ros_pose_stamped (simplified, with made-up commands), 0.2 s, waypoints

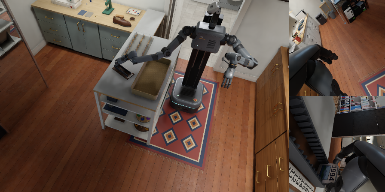R 452 -843 63, -28 -65 -71, 86 -50 12, 30, tips 17 14 124, 26 76 125, 6 44 71, -13 41 62. L 571 207 300, 0 0 -100, -100 0 0, 96, tips 17 13 122, 29 -106 123, 6 -107 125, -18 -107 121. Base. Camera 1910 -187 1583, -59 -13 -79, -29 96 6
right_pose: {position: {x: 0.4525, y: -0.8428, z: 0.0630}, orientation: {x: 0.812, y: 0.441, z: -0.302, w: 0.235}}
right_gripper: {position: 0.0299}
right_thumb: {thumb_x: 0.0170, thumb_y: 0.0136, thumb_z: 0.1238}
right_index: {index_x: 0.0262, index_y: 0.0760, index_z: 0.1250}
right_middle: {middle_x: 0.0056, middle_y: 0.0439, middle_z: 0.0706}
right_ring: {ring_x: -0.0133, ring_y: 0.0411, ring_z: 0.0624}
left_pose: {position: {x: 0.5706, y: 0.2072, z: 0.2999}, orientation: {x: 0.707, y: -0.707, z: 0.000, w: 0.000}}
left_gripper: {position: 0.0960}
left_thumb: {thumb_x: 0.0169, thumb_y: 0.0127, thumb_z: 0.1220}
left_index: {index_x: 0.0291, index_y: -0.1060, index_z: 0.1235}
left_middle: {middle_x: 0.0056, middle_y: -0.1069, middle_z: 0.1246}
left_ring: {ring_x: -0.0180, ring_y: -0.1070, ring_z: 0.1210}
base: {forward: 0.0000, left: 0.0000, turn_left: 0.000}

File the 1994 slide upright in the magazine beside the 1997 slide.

right_pose: {position: {x: 0.4519, y: -0.8431, z: 0.0631}, orientation: {x: 0.811, y: 0.444, z: -0.305, w: 0.229}}
right_gripper: {position: 0.0316}
right_thumb: {thumb_x: 0.0169, thumb_y: 0.0120, thumb_z: 0.1238}
right_index: {index_x: 0.0262, index_y: 0.0779, index_z: 0.1251}
right_middle: {middle_x: 0.0056, middle_y: 0.0439, middle_z: 0.0705}
right_ring: {ring_x: -0.0131, ring_y: 0.0407, ring_z: 0.0626}
left_pose: {position: {x: 0.5704, y: 0.2073, z: 0.3004}, orientation: {x: 0.707, y: -0.707, z: 0.000, w: 0.000}}
